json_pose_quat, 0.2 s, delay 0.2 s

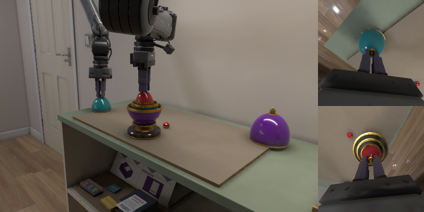R 178 3 179, 0 0 -100, -77 -64 0, 17. L 171 363 88, -7 -8 -99, 76 -64 0, 11. Base. Camera -273 -695 335, 57 78 -26, 81 -59 2
{"right": {"position": [0.178, 0.003, 0.179], "rotation": [0.002, -0.906, 0.423, 0.000], "gripper": 0.017}, "left": {"position": [0.171, 0.363, 0.088], "rotation": [0.021, 0.906, 0.421, -0.048], "gripper": 0.011}, "base": [0.000, 0.000, 0.000]}

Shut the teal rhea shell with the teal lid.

{"right": {"position": [0.193, -0.010, 0.202], "rotation": [0.003, -0.904, 0.429, 0.002], "gripper": 0.030}, "left": {"position": [0.171, 0.334, 0.114], "gripper": 0.009}}
